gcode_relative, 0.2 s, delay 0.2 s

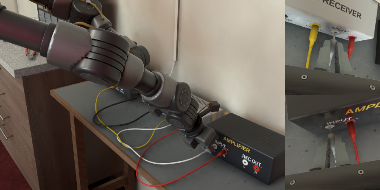R 742 -184 46, 52 29 -80, 49 -87 0, 10. L 697 12 41, 63 6 -77, 40 -88 26, 10. Camera 368 -1046 656, 17 89 -42, 98 -19 0

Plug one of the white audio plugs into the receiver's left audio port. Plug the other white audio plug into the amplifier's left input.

T1 G91 G1 X6.7 Y3.7 Z0.5 A0.0 B0.0 C0.0 S0.5
T2 G91 G1 X7.9 Y3.6 Z0.6 A0.0 B0.0 C0.0 S0.5
